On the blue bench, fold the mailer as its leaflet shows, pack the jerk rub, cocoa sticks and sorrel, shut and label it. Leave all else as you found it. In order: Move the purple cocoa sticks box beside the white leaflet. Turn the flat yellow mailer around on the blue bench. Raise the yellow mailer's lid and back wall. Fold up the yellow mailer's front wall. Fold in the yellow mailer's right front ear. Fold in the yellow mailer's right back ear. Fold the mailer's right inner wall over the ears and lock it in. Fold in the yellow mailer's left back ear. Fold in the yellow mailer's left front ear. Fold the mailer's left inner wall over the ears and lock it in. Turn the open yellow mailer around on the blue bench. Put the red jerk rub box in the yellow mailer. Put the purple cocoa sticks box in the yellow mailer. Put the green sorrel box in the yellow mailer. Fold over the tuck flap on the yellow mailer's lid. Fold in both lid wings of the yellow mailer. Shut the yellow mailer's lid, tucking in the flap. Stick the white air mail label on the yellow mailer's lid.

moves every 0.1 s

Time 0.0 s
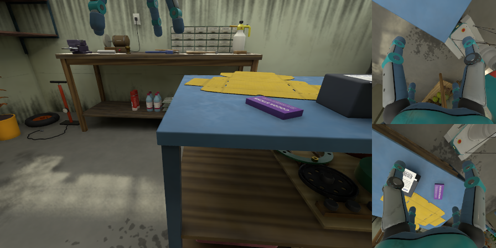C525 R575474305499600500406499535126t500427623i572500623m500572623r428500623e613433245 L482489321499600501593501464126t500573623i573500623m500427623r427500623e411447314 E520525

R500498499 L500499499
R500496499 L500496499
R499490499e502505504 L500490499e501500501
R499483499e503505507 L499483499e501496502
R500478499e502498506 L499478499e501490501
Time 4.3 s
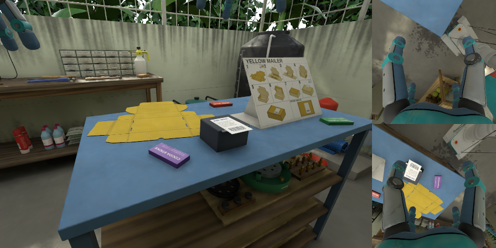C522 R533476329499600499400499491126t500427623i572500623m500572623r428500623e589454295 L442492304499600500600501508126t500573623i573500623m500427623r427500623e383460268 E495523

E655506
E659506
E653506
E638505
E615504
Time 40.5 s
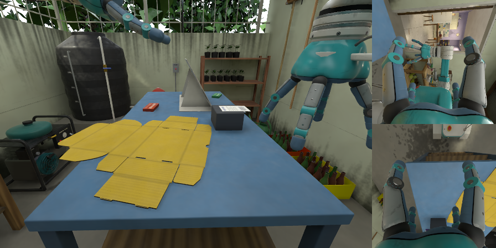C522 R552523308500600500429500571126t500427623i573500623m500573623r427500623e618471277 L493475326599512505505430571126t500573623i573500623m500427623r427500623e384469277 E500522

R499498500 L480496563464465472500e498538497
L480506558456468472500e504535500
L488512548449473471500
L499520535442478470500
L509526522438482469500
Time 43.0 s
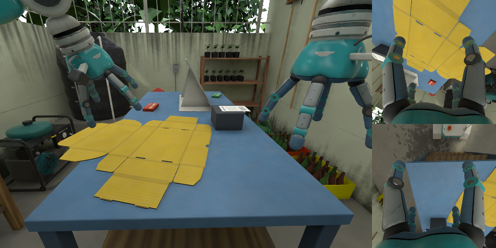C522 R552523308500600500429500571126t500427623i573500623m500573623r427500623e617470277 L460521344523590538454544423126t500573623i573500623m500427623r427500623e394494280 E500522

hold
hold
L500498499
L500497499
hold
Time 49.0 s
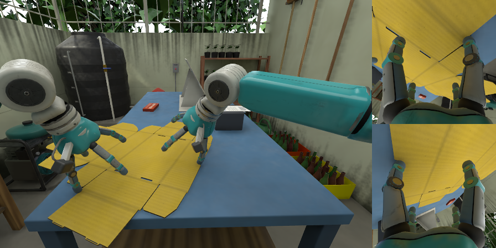C522 R501552351463582545447442562126t500426623i573500623m500573623r427500623e577512281 L450555331521590537455543422126t500573624i573500623m500427623r427500623e385511265 E500522

R487505451491489493500 L486499483501497499500
R491505451492489493500 L490499487t500499500
R494504453493489494500t500499499 L494500492500498500500
R496502455495490496500 L496500495
R496501457498490498500t500502501 L497499497t500501499
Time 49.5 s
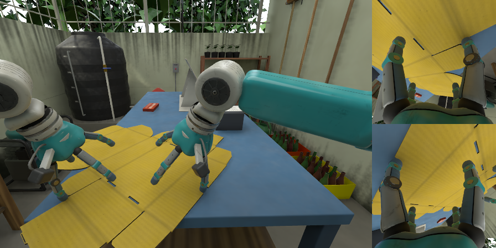C522 R497555326465590527430456556126t500423621i573500623m500573623r427500623e579515279 L446555326520590538457543420126t500571624i573500623m500427623r427500623e380510260 E500522

R495499458499490499500t500503502 L498499499
R494499460499491500500t500503502 L499499501
R494499462500491501500t500503502 L500499503
R493499465500491501500t500503501 L501499505
R491499467500491500500t500503501e501503498 L503499508
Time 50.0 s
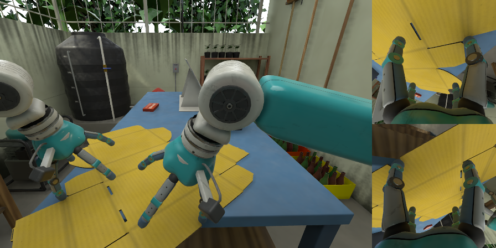C522 R494555305461590521421456542126t500425623i573500623m500573623r427500623e583519276 L446555328520590538457543420126t500574622i573500623m500427623r427500623e380510260 E500522

R490499471500492500500t500503501 L504499510
R491499475500494500500t500503501 L505499512
R491500479500495501500t500503501 L507499515t500498501
R491500482500495501500t500503501 L509499518
R492499487500496501500t500504501 L510500520
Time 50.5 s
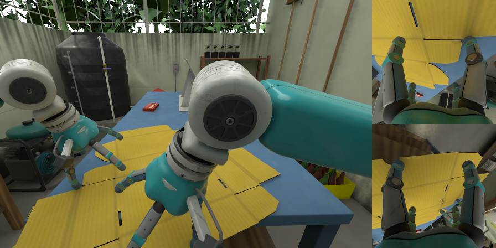C522 R489555293460590516416457533126t500426622i573500623m500573623r427500623e581520275 L449555337520590538457543420126t500574623i573500623m500427623r427500623e385510265 E500522

R493499491500497501500 L513500523t500498502
R493499495 L515500525501499499500t500497502
R494499498500499500500t500505502 L517500528501498499500
R495499502 L519500529502498499500
R495499504t500506503 L520499527503498498500t500496501
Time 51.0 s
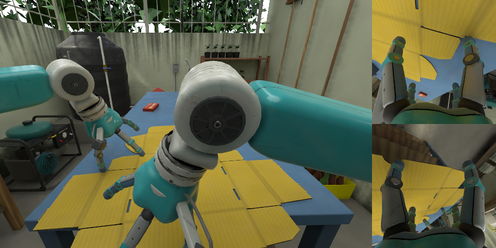C522 R486555291460590515415457532126t500426622i573500623m500573623r427500623e579521275 L458554351520590539458544421126t500573623i573500623m500427623r427500623e397509275 E500522

R497498504 L514500516
Rt500507503 L506500505
hold
hold
R504498497t500507502 L500498499501499499500t500501499
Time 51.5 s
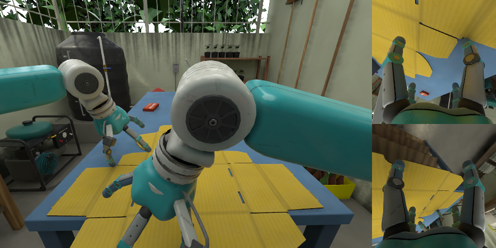C522 R486555292459590514416457532126t500427623i573500623m500573623r427500623e578520276 L460554354520589541459545421126t500570624i573500623m500427623r427500623e402509277 E500522

R507495493 L499495499
R506482493 L498486500t500502499
R506468497t500498500 L497477501501499499500t500502500
R512467507t500495499 L496469502t500502500
R520473518 L496466502500498500500
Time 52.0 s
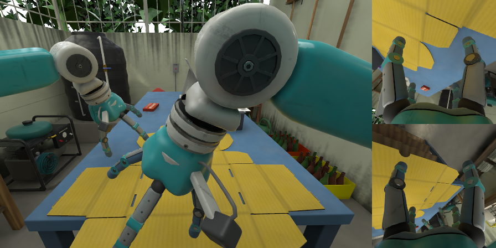C522 R491543292459590515416456531126t500429624i573500623m500573623r427500623e581517278 L459544355521588542461547421126t500573623i573500623m500427623r427500623e400506278 E500522

R527479526 L499476501
R531483530t500499499
R533485531
R531485529
R519490518
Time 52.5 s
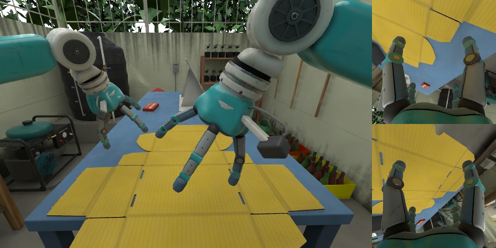C522 R506536307459590515416456531126t500427623i573500623m500573623r427500623e594509279 L458540355520588542462547420126t500573623i573500623m500427623r427500623e400503279 E500522

R506496506
hold
hold
hold
hold
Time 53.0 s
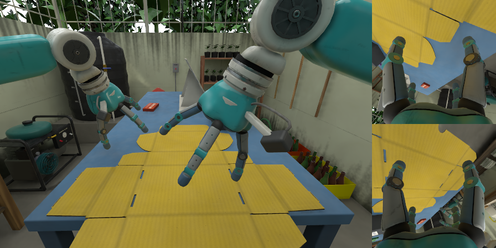C522 R507535308459590515416456531126t500427623i573500623m500573623r427500623e595508279 L458540355520588542462547420126t500573623i573500623m500427623r427500623e400503279 E500522

hold
R500499498
hold
hold
hold
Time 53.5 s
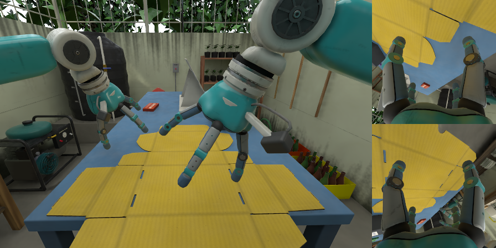C522 R507535308459590515416456531126t500427623i573500623m500573623r427500623e595508279 L458540355520588542462547420126t500573623i573500623m500427623r427500623e400503279 E500522

R518497513499507504500t500509500i492500500m500492500r509500500 L516499483504503497500t500491500i491500500m500508500r509500500e493506493
R535495526497514508500t500512500i488500500m500488500r512500500 L531499467508506494500t500488500i488500500m500512500r512500500
R543494530496517510500t500511499r511500499 L538500459509508492500t500489500i489500500m500511500r511500500
R542493530497517510500t500508500i491500499m500490499r510500499 L538500460509508492500t500492499i490500499m500510499r510500499
R541493530497517509500t500506500i490500499m500490499r511500499 L538500461509507492500t500494500i489500500m500511500r511500500
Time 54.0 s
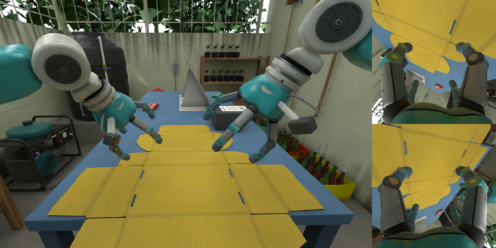C522 R523533321451585521432448551106t500440623i560500624m500560624r441500623e608510272 L473541340534580550459560431106t500560624i559500623m500440623r441500623e396511273 E500522

R542494530497517509500t500505500i489500499m500489499r512500500 L538500461509507492500t500495500i489500500m500511500r511500500
R542494530497517510500t500505500i489500500m500488500r513500500 L538500460509508492500t500494500i488500500m500512500r512500500
R541494530497517510500t500506500i488500500m500487500r513500500 L538500461509508493500t500493500i488500500m500512500r512500500
R539494530496518510500t500507500i488500500m500489500r506500500 L538501461509507493500t500492500i489500500m500511500r511500500
R535495530495519510500t500508500i495500500m500495500r505500500 L538501461508507492500t500492500i495500500m500505500r505500500
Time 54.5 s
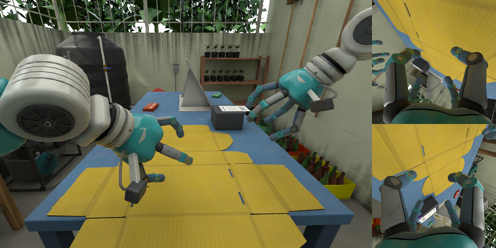C522 R548530339445576533466443575078t500451623i542500623m500542623r458500623e617510265 L497541317553564556461577450077t500549623i541500623m500458623r459500623e401524265 E500522

R523498528493520511500t500509500i495500500m500496500r504500500 L538500461508508492500t500492500i496500500m500504500r504500500
R511502527491522512500t500509500 L538500461509508492500t500492500
R499505525488524513500t500502499i493500499m500493499r507500499 L538501461509507492500t500498500i493500499m500507499r507500499
R492506524487525514500t500512498i479500495m500479495r521500495 L538501461509507492500t500488498i479500495m500521495r521500495
R488506524486525515500t500504499i494500499m500495499r505500499 L538500461509507493500t500495499i495500499m500506499r505500499e521519480
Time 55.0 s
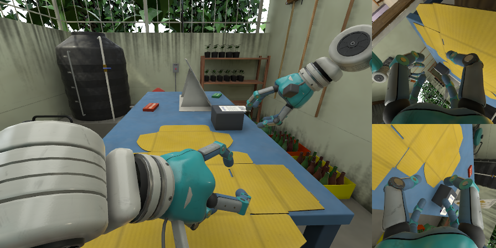C522 R550532354443571542515458590053t500463622i529500621m500529621r471500621e612512268 L518542296569546556467589468053t500537623i529500621m500471621r471500621e411537255 E500522

R488506524486525515500t500501500i505500501m500505501r495500501 L537501462509507493500t500499500i506500501m500495501r494500501e521517480
R488507524486526515500t500497501 L535503465508507493500e520517478
R488508524486526515500 L530507470507506494500i508500501r492500501
R488506524486526515500 L519515481504504496500
R489506522487524514500 L508525492502502498500
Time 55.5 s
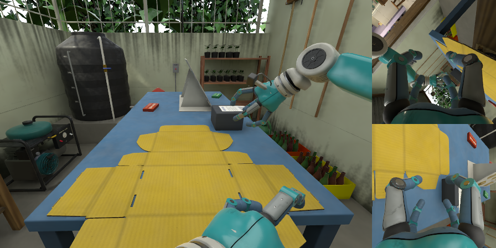C522 R544537368446567550563494577063t500462623i538500623m500538623r462500623e599515274 L533547281578532554474595482063t500539623i539500623m500462623r461500623e421546243 E500522

R493503513492515508500 L501529498m500499500
R497500504 L500529501
L499519508
L499508516
L499502521
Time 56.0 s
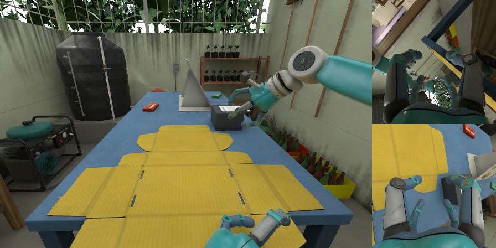C522 R542537370447567551570500572063t500462623i538500623m500538623r462500623e595514276 L533558286579531553474595483064t500539623i539500623m500462623r461500623e420547240 E500522

L499500520
L499499512
L500498504
hold
hold
hold
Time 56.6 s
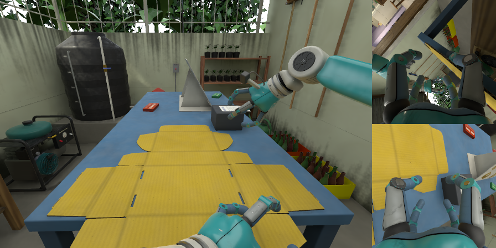C522 R542537370447567551570500572063t500462623i538500623m500538623r462500623e595514276 L533558290579531553474595482064t500539623i539500623m500462623r461500623e420545244 E500522

hold
hold
R501498500
hold
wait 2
L500492499
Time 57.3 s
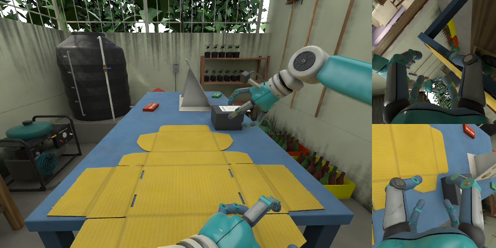C522 R543537370447567551570500572063t500462623i538500623m500538623r462500623e595514276 L533558290579531553474595482064t500539623i539500623m500462623r461500623e420545244 E500522

L500485499e498495511
L500480500e498494513
L500479500
L500478500
L500479500t500499500
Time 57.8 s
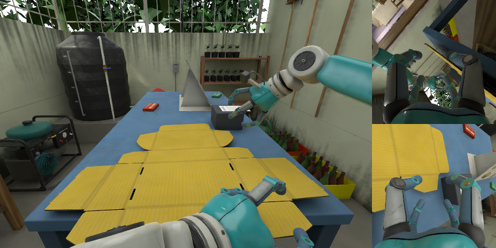C522 R543537370447567551570500572063t500462623i538500623m500538623r462500623e595514276 L533549290579531553474595482065t500539623i539500623m500462623r461500623e420543249 E500522

L500479501
L500480500
L500486500
hold
hold
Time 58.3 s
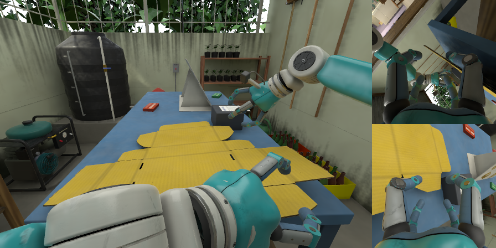C522 R543537370447567551570500572063t500462623i538500623m500538623r462500623e595514276 L533541291579531553474595482064t500539623i539500623m500462623r461500623e421541253 E500522

hold
R499510500
R498521501500499501500
R498527501 L500499499
R499525501
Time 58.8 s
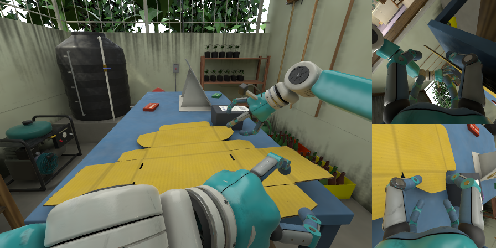C522 R542546371446567551569501572063t500462623i538500623m500538623r462500623e593516275 L533541291579531553474595482064t500539623i539500623m500462623r461500623e421541252 E500522

R496521502
R492515504
R487508507500499499500
R483502508
R481499509
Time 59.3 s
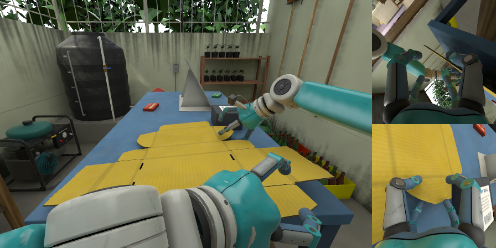C522 R536553375446567550568500573063t500462623i538500623m500538623r462500623e586516277 L533541291579531553474595482064t500539623i539500623m500462623r461500623e421541252 E500522

R483499508
R490498505
Lt500500499
hold
R500499499
R500499499 L500500499
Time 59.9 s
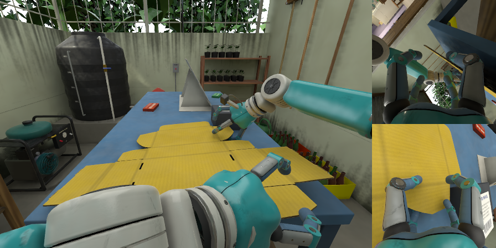C522 R532553377446567550568500573063t500462623i538500623m500538623r462500623e581513280 L533541291579531553474595482064t500539622i539500623m500462623r461500623e421541252 E500522

R500499499 L500509499t500499500
L501519499
R500500499 L502524499500499500500t500499501
R500500499 L502524499
R500500499 L502523497
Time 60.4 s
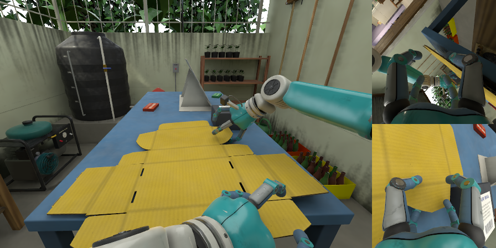C522 R532554377446567550568500573063t500462623i538500623m500538623r461500623e581514280 L533553291578531554474595482064t500538623i539500623m500462623r461500623e421544247 E500522

L502520495500499500500e502505489
R500499500 L502512487e502506487
R500499500 L501502479t500501500
R500499499 L500488479
R500500499 L500477486500500501500
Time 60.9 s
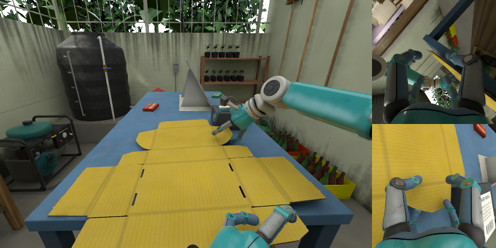C522 R532554377446567550568500573063t500462623i538500623m500538623r461500623e580514280 L534554283578531555474595482064t500539623i539500623m500462623r461500623e422547240 E500522

L496469497500500504500
R500500499 L490467507500499508500
L479478519500497516500
L469492528500495523500
Rr499500500 L464498533500494527500e494473540
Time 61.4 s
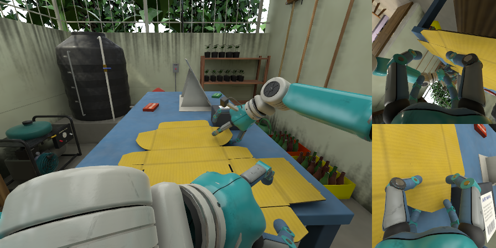C522 R532555377446567550568500573063t500462623i538500623m500538623r461500623e580514280 L523545292563551559451585480064t500539623i539500623m500462623r461500623e421540254 E500522

Rr499500501 L463500533499494528500
L464500533499494528500
L465500533500495527500
Rr501500500 L469502529500495524500
Rr502500500 L474505523500496520500
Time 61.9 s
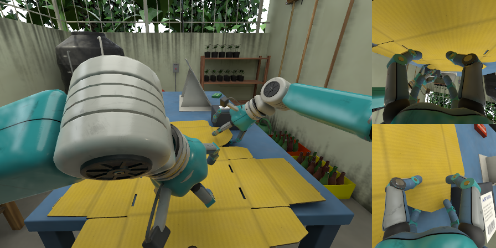C522 R532555377446567550568500573063t500462623i538500623m500538623r460500624e580514280 L504546310527573563419553473064t500539623i539500623m500461623r461500623e420526271 E500522

L485511513500497512500
L495516504
Rr502500499 L500518499
L500517498500500500500
L500518499
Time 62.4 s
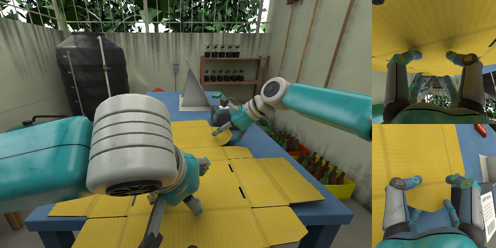C522 R532555377446567550568500573063t500462623i538500623m500538623r462500623e580514280 L501556312520575563416547471064t500539623i539500623m500461623r461500623e420526270 E500522

L500517499
L500510499
hold
hold
R498489495509490499500 Lt500504501i502500501
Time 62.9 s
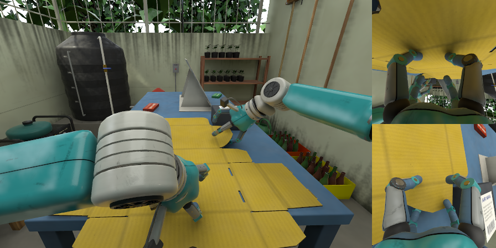C522 R532554376445567551567499574063t500462623i538500623m500538623r461500623e580514280 L501558312520574564416546472062t500536622i537500622m500461623r461500623e420528269 E500522

R496479489519479498500
R497476485523476497500 Lt500505501i503500501
R498478483523476497500
R500479481524477497500 Lt500506502i503500502
R501480479524477497500 Lt500507502i504500502
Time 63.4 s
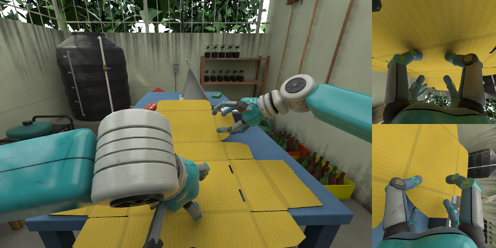C522 R531543368427548548530460586063t500462623i538500623m500538623r458500623e590520273 L501557312520575564416546472061t500536622i537500623m500461623r461500623e420527270 E500522

R501483477524477496500r505500499
R502485476525478496500r506500499 Lt500508502i504500501
R502487475525478494500r508500499 Lt500509502
R503489474525479492500r509500499 Lt500510502i505500501
R503491473525480490500
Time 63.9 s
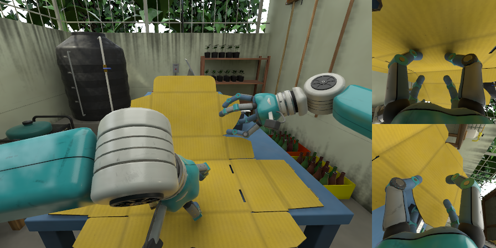C522 R532536354415538536492422563063t500462623i538500623m500538623r457500623e597525267 L501557312520575564416546472061t500536622i537500623m500461623r461500623e420527270 E500522

R503494472525481489500r510500499 Lt500511502
R503495470526483489500r510500498 Li506500501
R503498469527486489500r511500498 Lt500512502
R504501468528486489500
R505503467528486488500r509500499 Lt500512502i507500501
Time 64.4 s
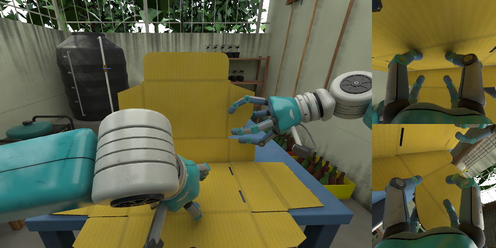C522 R533535339414540531464408517063t500462623i538500623m500538623r462500623e605529257 L502558312520575564416546472062t500537623i537500623m500461623r461500623e420527270 E500522

R506507467528486488500 Lt500512502
R506510468527486488500 Lt500512502
R506513469525486488500r504500500 Lt500513501
R507516470523487487500r503500500 Li507500500
R507520472522487487500r502500500 Lt500513501i508500500
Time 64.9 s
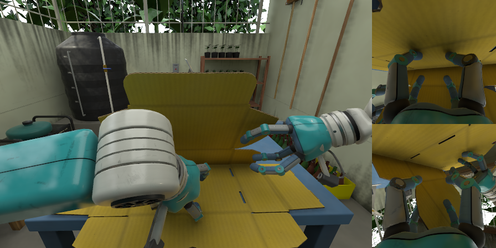C522 R537542321416546530445427459063t500462623i538500623m500538623r464500623e614533243 L502558312520574564416547472063t500538623i538500623m500461623r461500623e420528270 E500522

R507520476520488488500
R505513485512492492500r501500499 Lt500513501
R502504495504497497500
Rr501500499
Rr501500500 Lt500513501
Rr501500500
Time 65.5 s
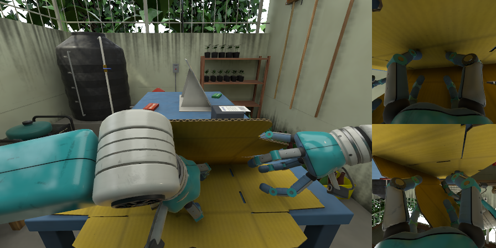C522 R539547315418549529444440444063t500462623i538500623m500538623r462500623e617534237 L502558312520574564416547472063t500538623i539500623m500461623r461500623e420528270 E500522

Rr501500500 Li507500501
R500499501r501500500
R500500501
R500500501r501500500
Rr501500500
hold
Rr501500500
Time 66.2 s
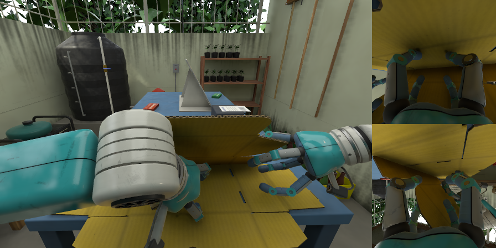C522 R539547316418549529444439444063t500462623i538500623m500538623r462500623e617534237 L502558312520574564416547472063t500538623i539500623m500461623r461500623e420528270 E500522

R498493507495504504500 Lt500512501
R495483519484510510500r501500500
R492477529477514513500
R492478533474514514500
R492482534473514514500
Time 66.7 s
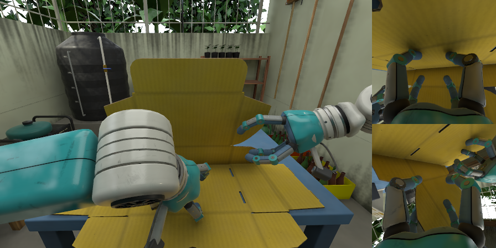C522 R536538328415542530451415480063t500462623i538500623m500538623r462500623e612532247 L502558312520574564416547472063t500538623i539500623m500461623r461500623e420528270 E500522

R493486534473515513500
R494490533472515512500r500500501
R495493533472514512500 Li507500502
R500496532472513511500r500500501 Lt500511501
R507499531472513511500r500500499
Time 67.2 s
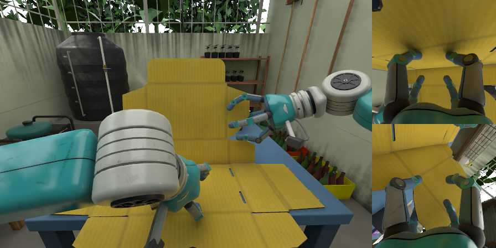C522 R534535346413539530473411538063t500462623i538500623m500538623r461500624e603528261 L502558312520574564416547472063t500538623i539500623m500461623r461500623e420528270 E500522

R521500527476512510500r500500499
R536501520483510507500
R536501512490507503500 Li507500501
R519500505496503501500
hold
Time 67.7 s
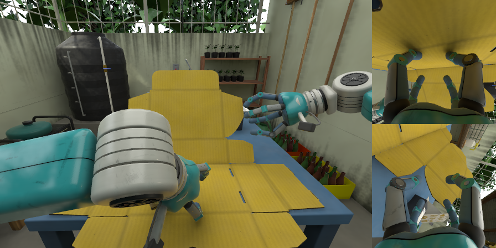C522 R547535354414538533487421560063t500462623i538500623m500538623r461500623e604523265 L502558312521574564416547472064t500538623i539500623m500461623r461500623e419528270 E500522

hold
Lt500510501
R502500488505498496500 L497501501498499500500e499497503
R505500466514494490500e525510472 L495490505494497501500
R507500449520492486500 L490484512488494502500
R506499444521491484500 L486485519481491503500t500499500i499500499
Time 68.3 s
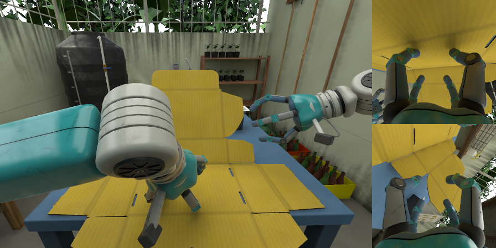C522 R548536341417544534473414544063t500462623i538500623m500538623r461500623e612526254 L499554315516581557417542464072t500547624i545500624m500461623r461500623e420524272 E500522

R506499444521490484500 L481490525475488503500t500493500i495500499
R506499445521490484500 L480492527473487503500t500492499
R502501446519492486500 L481493526473488504500i496500499
R493503449515494490500 L480494526474488504500i498500500
R482506453509498494500 L484500521478490503500t500499500
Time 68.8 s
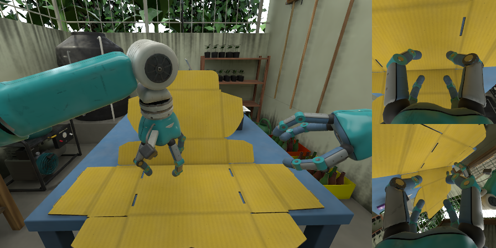C522 R550537313425552540446416507063t500462623i538500623m500538623r461500623e625528231 L489551328502599514427511432065t500539623i539500623m500461623r461500623e428513281 E500522

R471509458503502498500 L489511514485493502500
R464510461500504502500e480524473 L494519506492496501500
R461511461499505503500e472528471 L497522502
R461511461498505503500e468527469 L499521500
R462511462498505503500 L499517499
